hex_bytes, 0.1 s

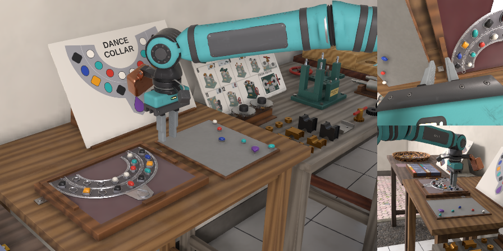R -49 551 1112, 0 100 0, -73 0 -69, 25. Camera 1450, 0 43 90, 100 -1 0

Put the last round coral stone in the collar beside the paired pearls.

7DC6B1815800800800C5C
